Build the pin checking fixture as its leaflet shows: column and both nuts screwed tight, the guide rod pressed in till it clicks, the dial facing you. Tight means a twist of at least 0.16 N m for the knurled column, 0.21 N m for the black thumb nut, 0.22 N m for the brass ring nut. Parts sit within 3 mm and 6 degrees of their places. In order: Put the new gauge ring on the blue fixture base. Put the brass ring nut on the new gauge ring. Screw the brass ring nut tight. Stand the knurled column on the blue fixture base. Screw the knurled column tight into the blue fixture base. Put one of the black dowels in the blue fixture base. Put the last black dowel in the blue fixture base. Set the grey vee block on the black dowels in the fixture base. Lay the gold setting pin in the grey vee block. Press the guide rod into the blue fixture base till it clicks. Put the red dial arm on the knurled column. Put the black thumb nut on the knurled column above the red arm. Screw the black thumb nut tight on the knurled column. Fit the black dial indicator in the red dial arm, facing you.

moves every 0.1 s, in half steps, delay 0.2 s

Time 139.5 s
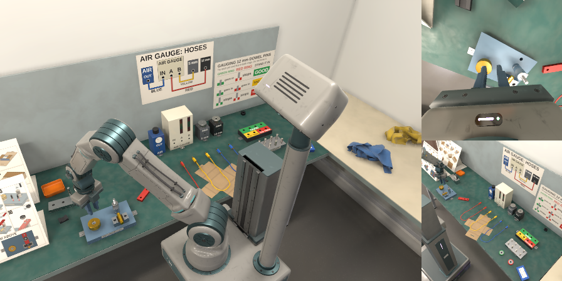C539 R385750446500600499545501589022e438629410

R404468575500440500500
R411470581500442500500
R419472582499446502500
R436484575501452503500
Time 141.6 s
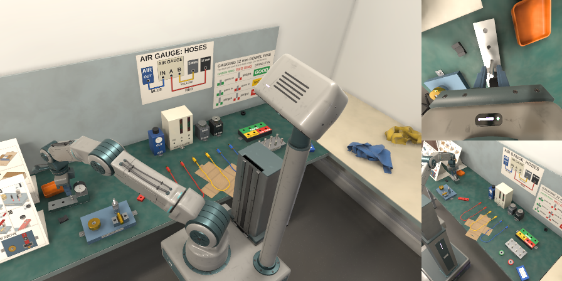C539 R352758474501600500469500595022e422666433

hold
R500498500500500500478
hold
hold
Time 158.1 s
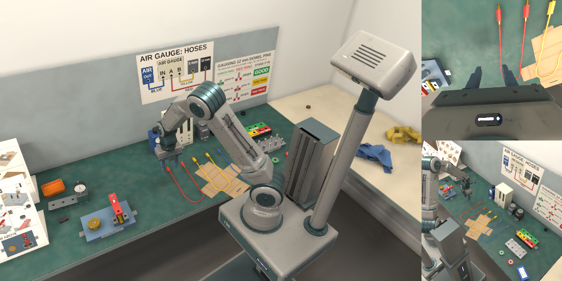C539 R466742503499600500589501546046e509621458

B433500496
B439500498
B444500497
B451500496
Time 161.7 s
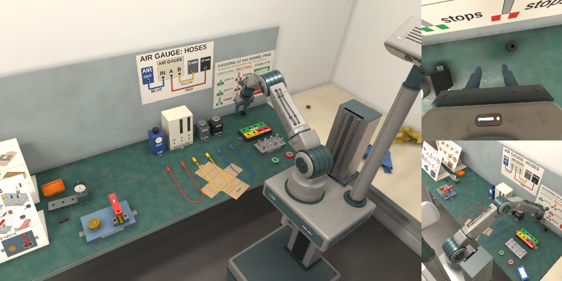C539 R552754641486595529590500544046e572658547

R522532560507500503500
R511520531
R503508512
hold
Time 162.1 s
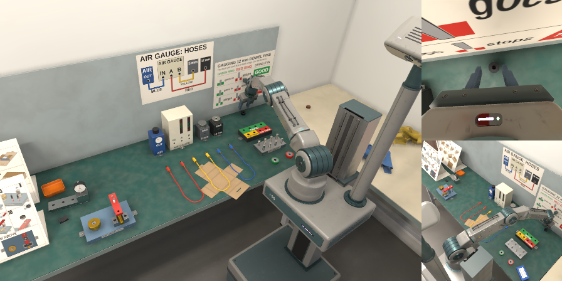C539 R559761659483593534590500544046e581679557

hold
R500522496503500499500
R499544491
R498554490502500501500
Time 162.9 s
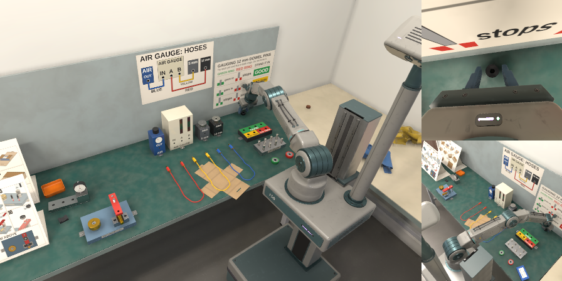C539 R559771659483592535590500544046e580683558

hold
hold
R500500500500500500476
hold
hold
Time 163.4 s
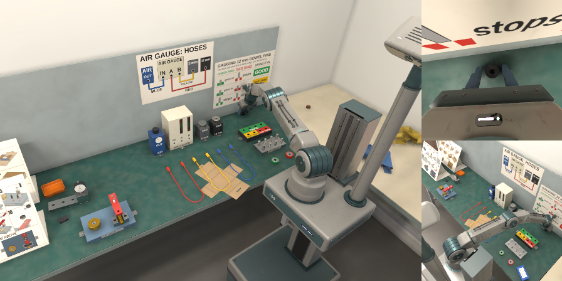C539 R559771659483592535590500544046e580683558

hold
R500490500
R500472500
R500448500
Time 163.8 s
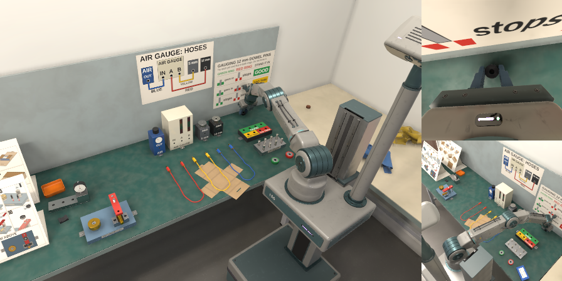C539 R559771659483592535590500544031e580682558

R500430500
R500428500
R500436500
R500456500
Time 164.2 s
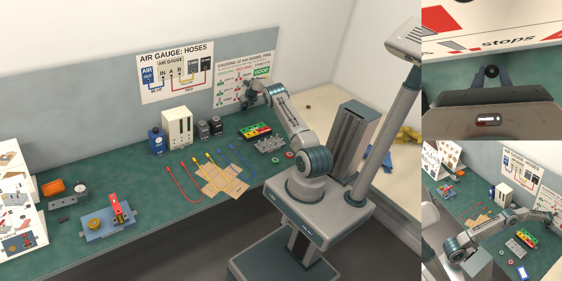C539 R559760659483592536590500544031e580677557

R500478500
hold
hold
R490488472
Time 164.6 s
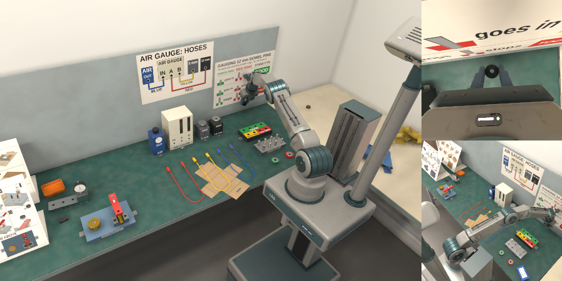C539 R559753659483592535590500544031e580671555

R478478440
R464474411
R460482396
R458488391
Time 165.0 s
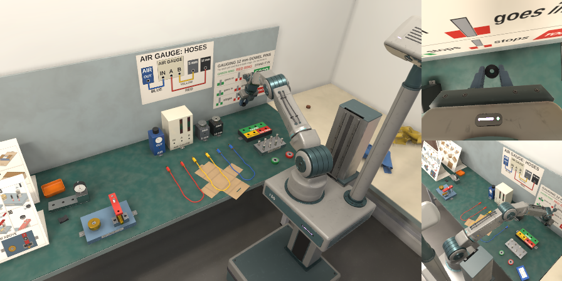C539 R555750649482592536590500544031e577658549

R457488388
R457490388498498499500
R457490388
R457490388
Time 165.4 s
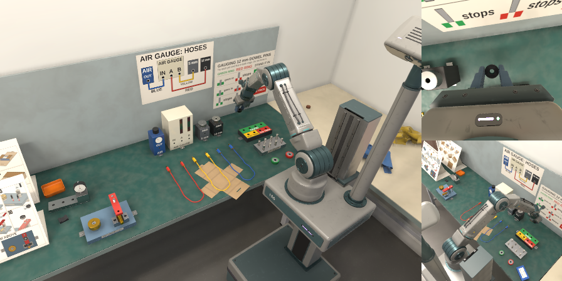C539 R547747626482592536589500545031e571641536

R457490388
R456490390
R456490390
R457490388
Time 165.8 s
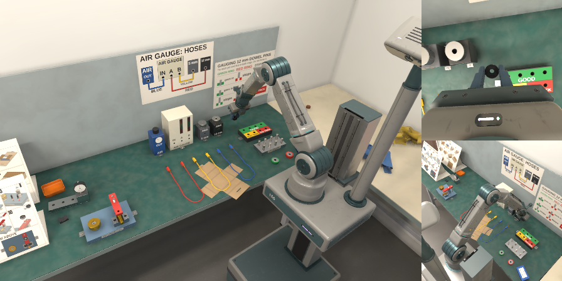C539 R538746604482592535589500545031e567630523

R458490389498498499500
R458488391
R456488390
R457488388
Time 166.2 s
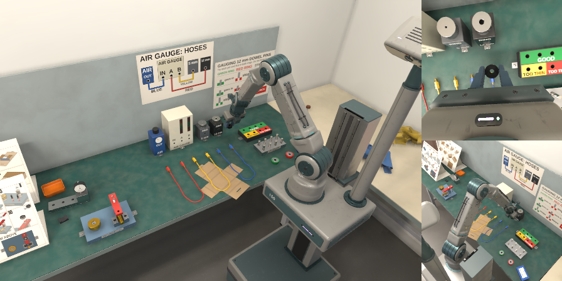C539 R531744584482592535589500546031e563624512

R457488392
R464486406
R471486426500498500500
R485490459
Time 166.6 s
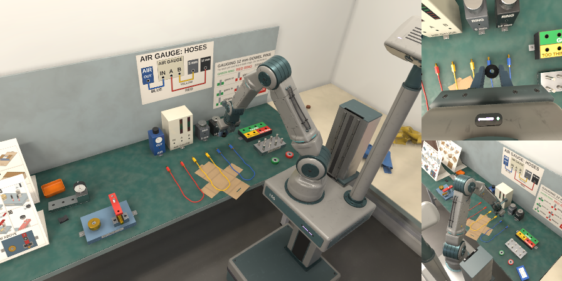C539 R521741559482592535589500546031e558618492

R496496485
hold
hold
hold
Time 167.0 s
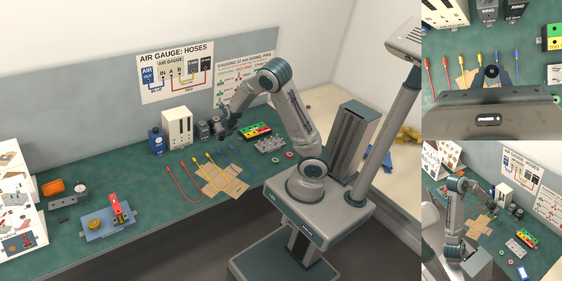C539 R519740554482592534589500547031e557616487

B504500500
B512500502
B522500504
R496500498 B531500506
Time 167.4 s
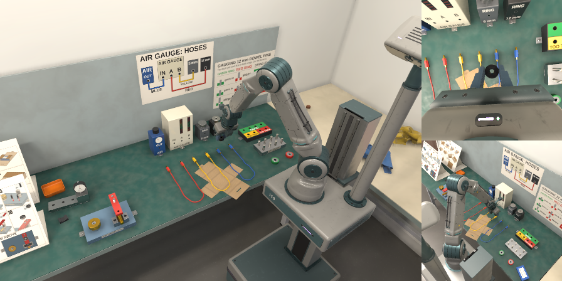C539 R518740553482592534588500547031e556616486

B539500507
B546500509
B553501510
B559501511
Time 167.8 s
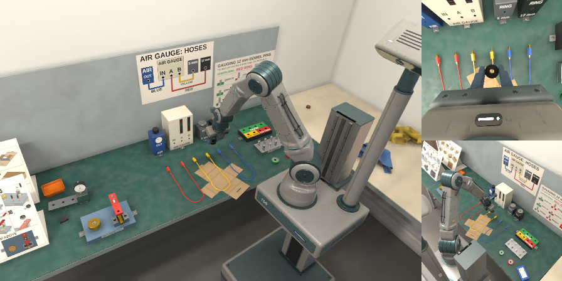C539 R507740545481592534588500548031e547617480

B565501511
B569501510
B573501512
B575501512
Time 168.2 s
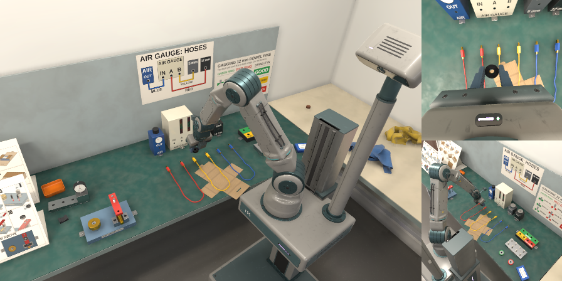C539 R481740525480592533586500551031e522617460

B576501512
B575501512
B573501512
B571501512
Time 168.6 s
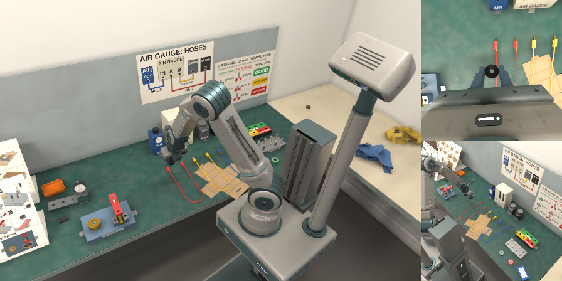C539 R457740505479592533584500554031e503617444

B568501511
B563501510
B557500509
B551500508
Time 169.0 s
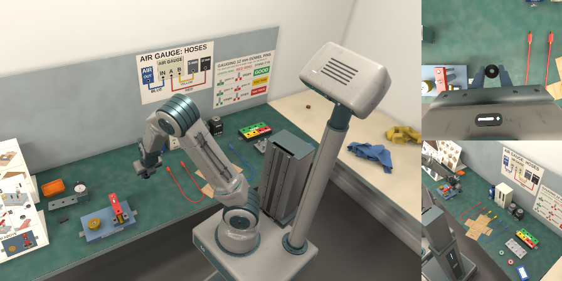C539 R430740481478592532582500557031e476617419

B544500507
B536500508
B527500505
B518500503
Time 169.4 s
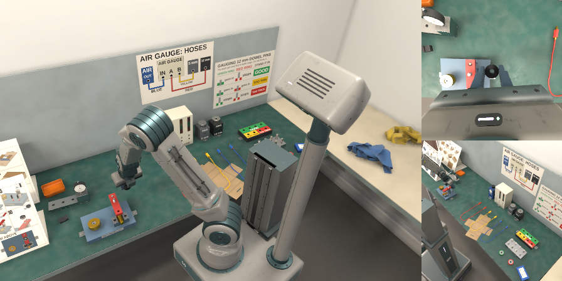C539 R416740468477592532581500558031e464617408

B509500501
hold
hold
hold
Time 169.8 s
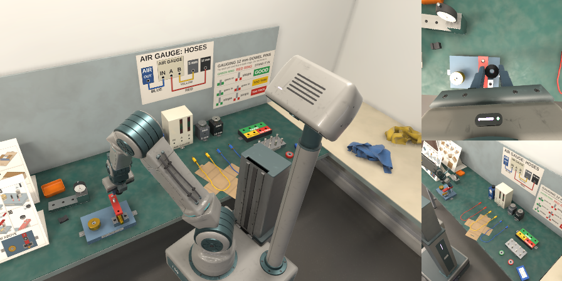C539 R411740463477592532581500559031e458617402

hold
R483500490
R470502480
R467502477
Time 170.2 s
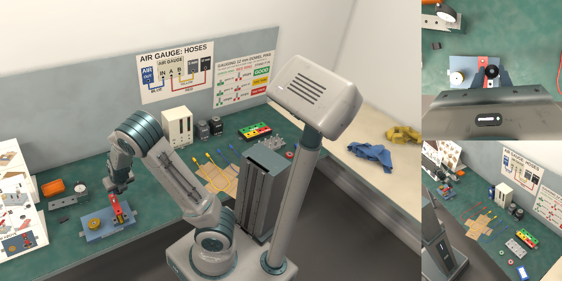C539 R410740463477592531581500559031e457617402

R477502484
R488502493
R495502497
R497502498
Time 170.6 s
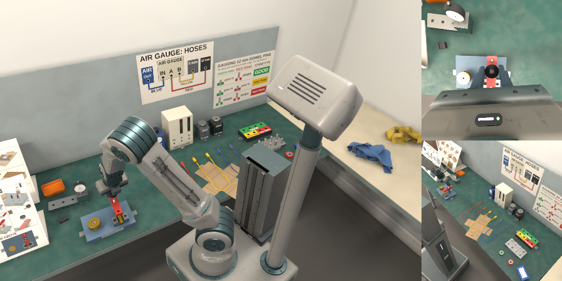C539 R405740459477592531581500559031e454618398

hold
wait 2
R504500498
R506504494502500501500
R505510496
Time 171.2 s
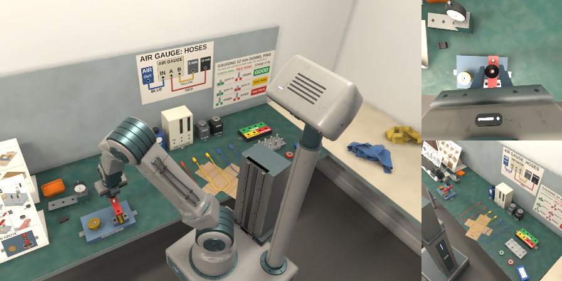C539 R404741459477592531581500559031e454619398

R502514497
R500516500
R500518500
R500516500
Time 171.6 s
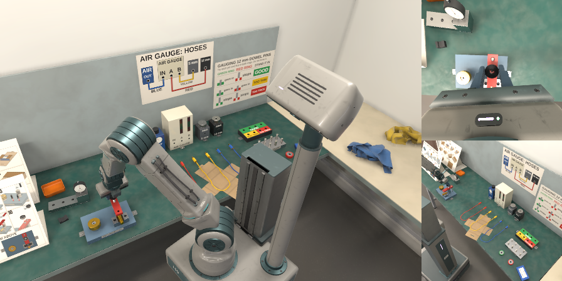C539 R405743458477592532581500559031e453619399

R500514500
hold
hold
hold
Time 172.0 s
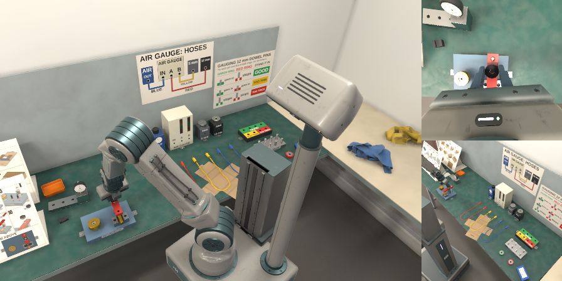C539 R405746459477592532581500559031e452620400

R500500500500500500515
R500500500500500500513
hold
hold
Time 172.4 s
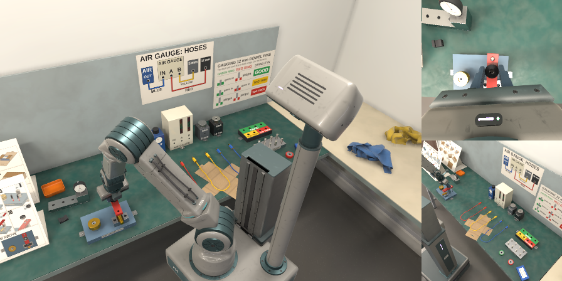C539 R405746458477592532581500559046e452621401

R501500498493500496500
R501498498481500489500
R501496498472500481500
R503494499466500475500
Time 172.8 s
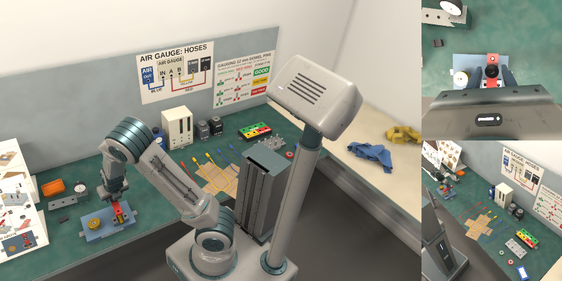C539 R405746458479593529581500559044e451621401

R502494497466500475500
R503494499469500478500
R501496498477500484500
R501496498
